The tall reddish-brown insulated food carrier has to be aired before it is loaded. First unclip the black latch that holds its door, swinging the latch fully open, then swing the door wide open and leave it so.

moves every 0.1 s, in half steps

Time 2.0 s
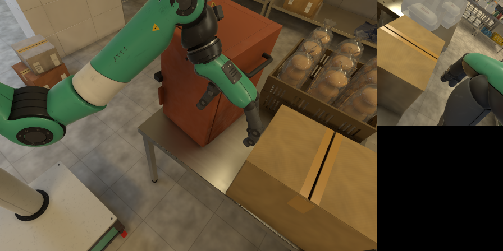C554 R532598329500600500579500439119t521486652i530630654m506630655

hold
R490506512504500497500t500506501i500494501m500494500
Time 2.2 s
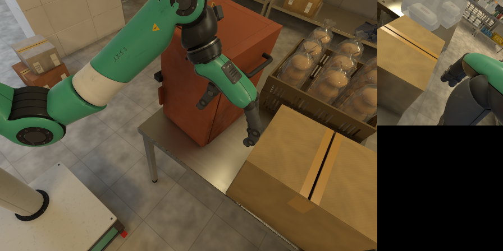C554 R532598330500600500579500438119t521487652i530629654m506630655

R471516530509502492500t500511501i500489501m500488500
R455526548514504487500t500511501i500488500m500488500
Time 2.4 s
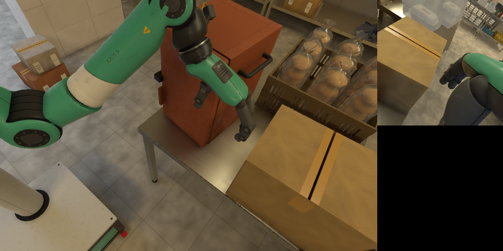C554 R528601334504600504578499438105t521495653i530620655m506621654

R445532560517506482500t500512500i500489500m500488500
R438538568519506482500t500512500i500489500m500488500
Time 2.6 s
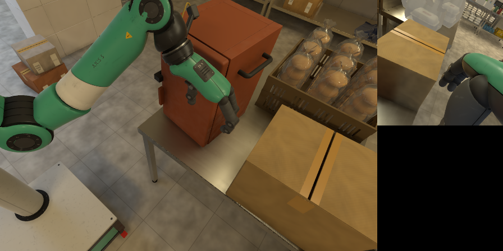C554 R522604341512599511577498436091t522502653i530613655m506614654

R437540570521504482500t500511500i500488500m500488500
R438538568521504482500t500512500i500489500m500488500
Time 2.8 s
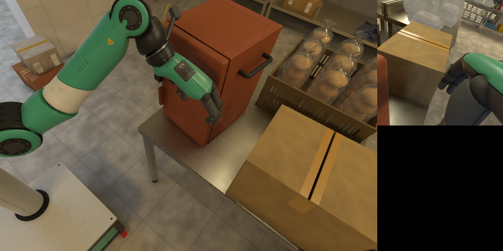C554 R515609349519596518575497434076t521509653i530605655m506606655

R438538568519506484500t500511500i500489500m500488500
R439540570519506484500t500509500i500495500m500495500
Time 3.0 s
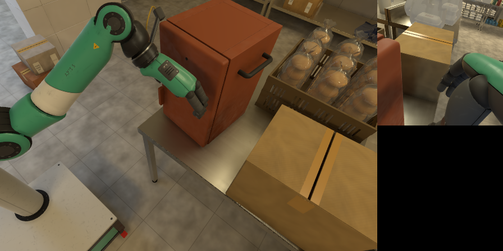C554 R509613357526593525574497432062t521517653i530598655m506599655

R439540570521504482500t500502500i500496500m500496500
R438540568521504482500t500502500i500498500m500498500
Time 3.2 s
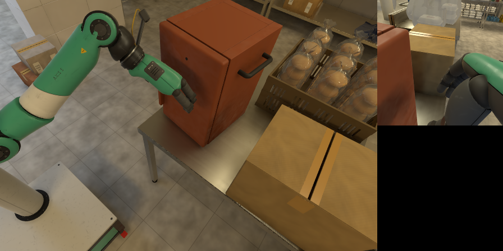C554 R502617365533589531572497431059t522518653i530597655m506597655

R438540568521506482500t500502500i500496500
R439540570521506482500t501514498i500490499m500494499
